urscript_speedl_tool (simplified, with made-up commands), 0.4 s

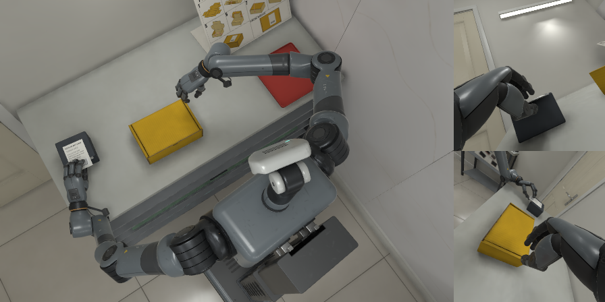R -78 1405 705, -5 100 -2, -92 -5 -39, 21, tips 17 28 123, 25 65 124, 6 65 124, -14 66 121. L -477 1492 455, -6 47 88, 22 87 -45, 22, tips 17 -28 123, 25 -66 125, 6 -66 125, -14 -66 121. Base. Camera 1572, 3 94 33, 100 -4 0

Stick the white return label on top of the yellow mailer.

right: speedl(in_tool([0.000, 0.000, 0.000, 0.00, 0.00, 0.00]), a=5)
right: rq_move(198)
right: set_thumb([0.000, 0.000, 0.000])
right: set_index([0.000, 0.000, 0.000])
right: set_middle([0.000, 0.000, 0.000])
right: set_ring([0.000, 0.000, 0.000])
left: speedl(in_tool([0.000, 0.000, 0.000, 0.00, 0.00, 0.00]), a=5)
left: rq_move(233)
left: set_thumb([0.000, -0.015, 0.000])
left: set_index([-0.002, 0.019, 0.000])
left: set_middle([0.000, 0.022, 0.000])
left: set_ring([0.002, 0.020, 0.000])
set_base([0.000, 0.000, 0.000])
